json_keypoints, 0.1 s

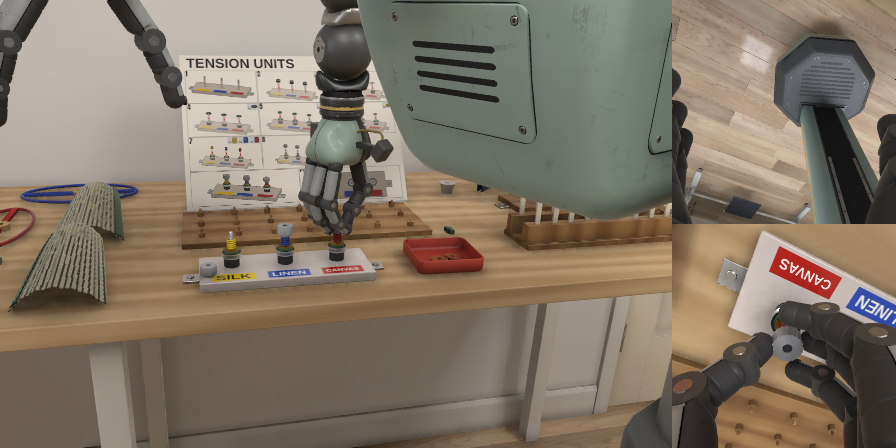R 467 -105 73, -1 0 -100, -11 99 1, 16, tips 0 -15 144, 23 6 144, 0 18 147, -23 7 144. L 360 244 282, 0 0 -100, 0 -100 0, 126, tips 0 76 145, 23 -74 147, 0 -74 147, -23 -74 147. Base. Camera -178 380 356, 76 -56 -34, -59 -81 2
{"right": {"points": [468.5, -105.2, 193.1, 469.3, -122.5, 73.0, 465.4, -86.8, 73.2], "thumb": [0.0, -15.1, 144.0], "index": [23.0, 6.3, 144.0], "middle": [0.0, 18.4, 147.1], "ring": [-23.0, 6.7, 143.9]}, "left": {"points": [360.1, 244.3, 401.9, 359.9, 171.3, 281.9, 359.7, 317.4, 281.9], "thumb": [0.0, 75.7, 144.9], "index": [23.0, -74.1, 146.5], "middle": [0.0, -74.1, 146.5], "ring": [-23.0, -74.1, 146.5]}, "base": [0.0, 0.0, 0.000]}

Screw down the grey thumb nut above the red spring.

{"right": {"points": [469.3, -103.7, 193.5, 464.4, -112.5, 73.4, 472.7, -92.8, 73.5], "thumb": [0.0, -4.1, 140.0], "index": [23.0, 6.5, 144.0], "middle": [0.0, 4.3, 142.5], "ring": [-23.0, 6.9, 144.0]}, "left": {"points": [360.5, 244.7, 402.4, 360.4, 171.6, 282.5, 360.2, 317.7, 282.4]}, "base": [0.0, 0.1, 0.000]}
